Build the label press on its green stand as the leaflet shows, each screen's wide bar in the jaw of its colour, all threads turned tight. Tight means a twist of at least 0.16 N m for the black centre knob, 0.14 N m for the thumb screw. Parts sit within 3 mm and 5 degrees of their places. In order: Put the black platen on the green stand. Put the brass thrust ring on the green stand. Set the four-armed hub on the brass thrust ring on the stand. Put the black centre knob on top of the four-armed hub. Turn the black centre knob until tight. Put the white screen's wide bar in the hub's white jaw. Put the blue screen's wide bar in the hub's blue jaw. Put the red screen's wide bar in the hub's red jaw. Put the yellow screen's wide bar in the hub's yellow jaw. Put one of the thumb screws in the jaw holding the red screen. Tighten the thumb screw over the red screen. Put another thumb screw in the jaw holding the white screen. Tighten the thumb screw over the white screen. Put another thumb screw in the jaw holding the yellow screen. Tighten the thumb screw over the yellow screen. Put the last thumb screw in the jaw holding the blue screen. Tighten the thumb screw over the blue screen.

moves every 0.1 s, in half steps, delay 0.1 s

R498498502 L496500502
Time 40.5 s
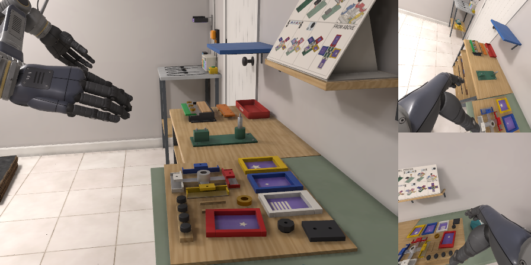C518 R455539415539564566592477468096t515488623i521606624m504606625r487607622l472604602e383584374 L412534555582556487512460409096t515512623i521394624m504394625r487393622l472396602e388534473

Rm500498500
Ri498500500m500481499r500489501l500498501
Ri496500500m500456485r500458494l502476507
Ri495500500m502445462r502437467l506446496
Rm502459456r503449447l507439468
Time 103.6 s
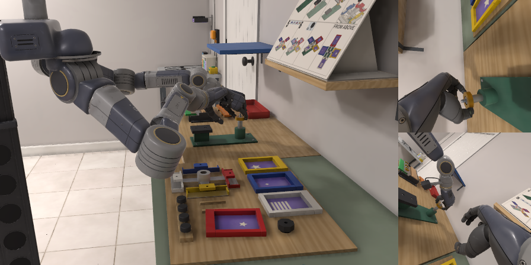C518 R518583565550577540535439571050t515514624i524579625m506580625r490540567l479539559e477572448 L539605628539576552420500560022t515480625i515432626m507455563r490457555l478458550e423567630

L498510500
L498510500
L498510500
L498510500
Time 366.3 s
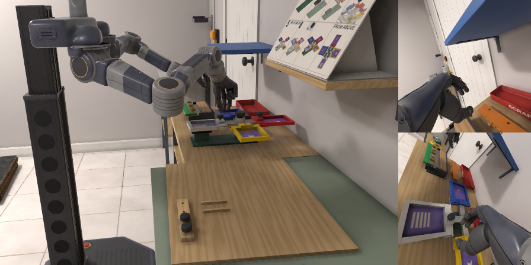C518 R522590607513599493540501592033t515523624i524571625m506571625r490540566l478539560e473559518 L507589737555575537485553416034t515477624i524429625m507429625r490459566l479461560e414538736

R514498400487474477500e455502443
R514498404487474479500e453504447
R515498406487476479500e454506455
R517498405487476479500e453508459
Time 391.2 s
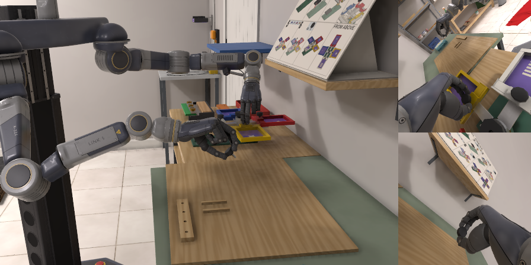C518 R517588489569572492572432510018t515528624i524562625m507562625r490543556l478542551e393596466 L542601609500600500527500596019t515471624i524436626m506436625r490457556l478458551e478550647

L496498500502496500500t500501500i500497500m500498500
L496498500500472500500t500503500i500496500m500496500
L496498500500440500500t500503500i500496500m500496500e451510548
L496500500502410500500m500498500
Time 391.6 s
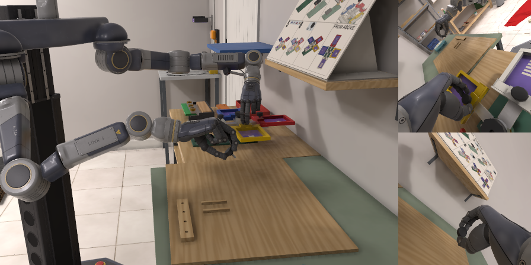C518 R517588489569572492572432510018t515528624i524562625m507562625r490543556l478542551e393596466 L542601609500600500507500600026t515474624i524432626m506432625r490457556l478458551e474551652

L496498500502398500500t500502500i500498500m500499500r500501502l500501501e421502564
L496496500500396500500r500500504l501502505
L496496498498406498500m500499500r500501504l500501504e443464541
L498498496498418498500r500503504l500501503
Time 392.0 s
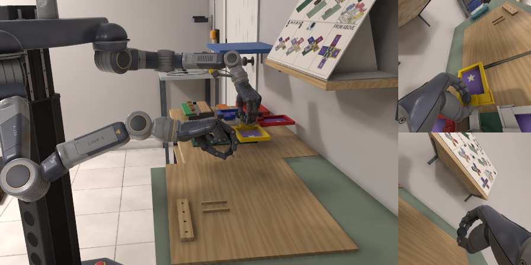C518 R516588489569572492572432510018t515528624i524562625m507562625r490543556l478542551e393596466 L542601609499600500437499578029t515475624i524430626m506431625r490457559l478460554e458549664

L498500498500424500500r500503504l501502503e482440514
L498500498500428500500r500502504l501502503
L496498498500430500500r500500502e506470497
Re502500500 L496498498500428500500r500500502l500500502e509516495
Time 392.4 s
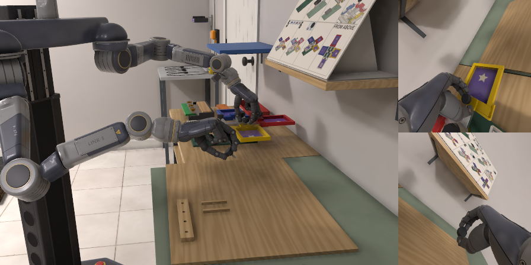C518 R517588489569572492572432510018t515528624i524562625m507562625r490543556l478542551e393596466 L542602609499600500406499535030t515475624i524430626m507431625r490460564l479462558e456538665

L498498498500420500500e521562487
L500498500500408500500t500499500i500503499r500499502l500499502e539560475
L500498502500398500500t500495500i500507499m500504500
L500496500502394500500
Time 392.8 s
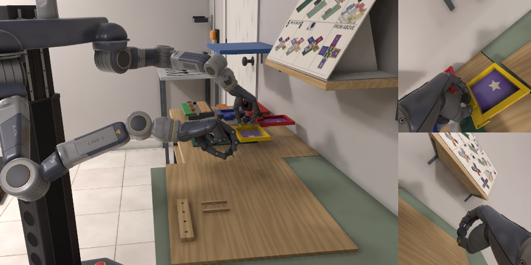C518 R517588490569572492572432510018t515528624i524562625m507562625r490543556l478542551e393596466 L542602609499600499405499470027t515474624i524433625m506431625r490460566l478461560e464548660

L498496498502420500500t500495500m500504500e564500450
L496498498502462500500t500501500i499499500m500505500
Lt500501500
Lt501496499i499501500m500501500l500500499
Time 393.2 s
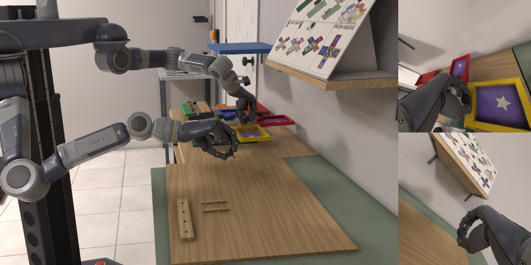C518 R517588489569572492572432510018t515528624i524562625m507562625r490543556l478542551e393596466 L542601608500600500422500438022t515473625i524435625m507436626r490459566l478461560e471548654

Lt501489497i500504499m500501498r500500497l501500498
Lt500490498m500500499l501500497
L498498500500510500500t500490498i500504499m500502499r500500497
L498498500500550500500t500492498i499505499r500500497l501500497
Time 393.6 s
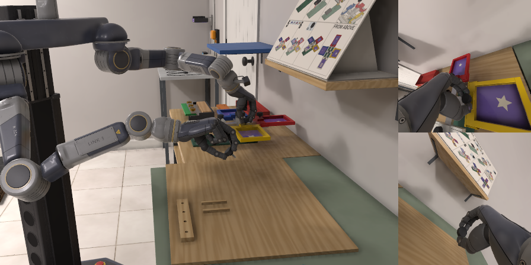C518 R517588489569572492572432510018t515528624i524562625m507562625r490543556l478542551e393596466 L542601609500600500420500440020t515470624i524435625m507435625r490460563l479461557e471548655

L498498500500588500500r500500497e437498548
L498498500500598500500t501492498m499503499r500500497l501500498e433486548
L498500500498592500500t501490497i499506498m499504498r500500497l500500498e448480535
L498500500498584500500t501489497i499507498m500505498l500500498
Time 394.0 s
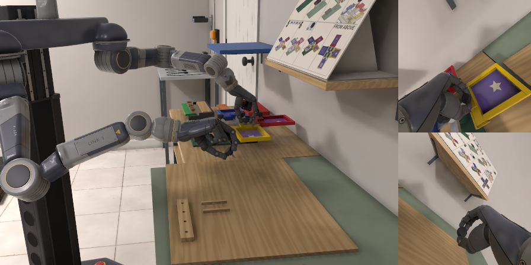C518 R516588490569572492572432510018t515528624i524562625m507562625r490543556l478542551e393596466 L542601609499600500400499502019t515470624i524435625m506436625r490460560l479461554e459545664

L498498500498578498500r500499497l500500498
L500498500498576498500m500504499l500499498
L500498500500576498500
L498498498500578498500r499499499l500499499
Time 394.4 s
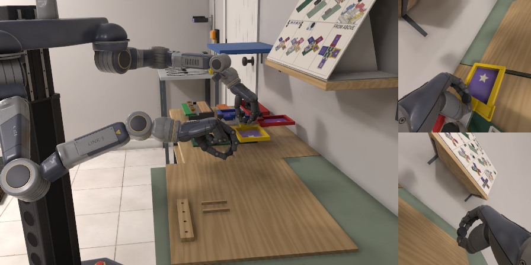C518 R516588489569572492572432510018t515528624i524562625m507562625r490543556l478542551e393596466 L542601609499600500417499556019t516470624i524435625m506436625r491459557l479460552e455550665

L498498498500580498500
L498498498500588500500e550538462
L498498498500600500500t500489497r500499499l500499499
L498498498500608500500
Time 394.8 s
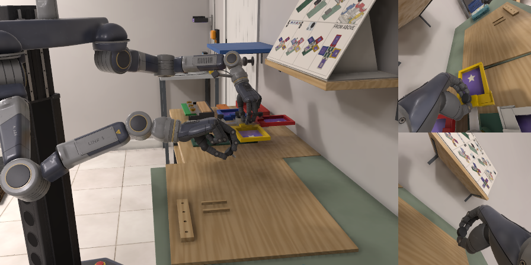C518 R517588489569572492572432510018t515528624i524562625m507562625r490543556l478542551e393596466 L542601609499600500469500595019t516470624i524435625m506436625r490458557l478459551e465557658

L498498498500610498500t499489497m500503499e592470426
L498496498500584498500t500495498i499503499m500502499
L498496498502542498500t501500500i500499500m500499500r500501501l500501501
L498498500502504500500t500501500i500498500m500498500
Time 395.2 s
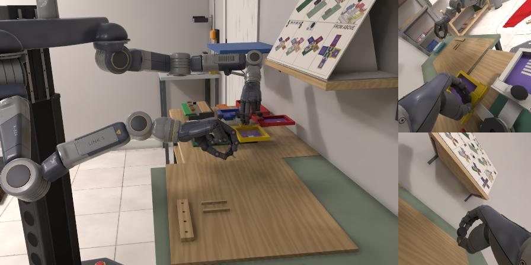C518 R517588489569572492572432510018t515528624i524562625m507562625r490543556l478542551e393596466 L542601608500600499527501596020t516471624i524435625m506437624r490458556l478459551e478553646

L496498500502480500500t500502500i500497500m500496500
L496498502502450500500t499503500i500496500m500496500
L496498502502418500500i500498500e435520558
L496498500502400500500t500502500r500500501l501500501
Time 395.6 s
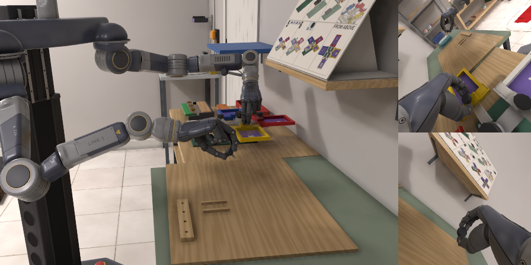C518 R517588489569572492572432510018t515528624i524562625m507562625r490543556l478542551e392596466 L542602609499600501491499600027t516474624i524431625m506432625r490459557l478460552e470556654

L496498498500398500500r500501504l501501504e426506553
L496498498500402498500t500501500m500499500r500501503l501501503
Rt503512497m499495498 L496498498500410498500i500499500r500501506l500501505
L498498498498416498500
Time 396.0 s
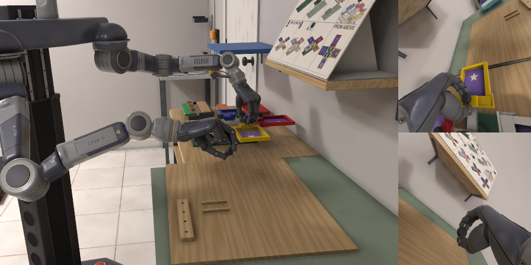C518 R516588489569572492572432510018t516528624i524562625m507561625r490543556l478542551e393596466 L542602609500600501427499569029t516475624i524431625m506431625r490460561l479461555e456555663

L498498498498418500500r500500504l500500503e487496508
L498498496500418500500m500500501r500500502e503536490
L498498498500414500500r500500502l501500502e516572470
Rt500512496m500496498 L498498500500404500500e535568457
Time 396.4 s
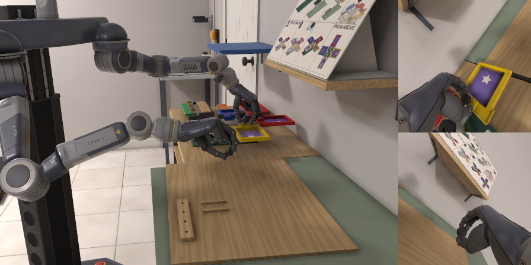C518 R516588489569572492572432510018t517528624i524562625m506561625r490543556l478542551e393596466 L542601608500600500401500514030t516475624i524430625m506431625r490460565l478461559e455562662

L498498500500394500500t499495500i500504500m500505500
L498498500502392500500m500506500
L498498500502408502500i500504500m500506500e570500445
L498498500502448502500t500501500i500504500m500506500
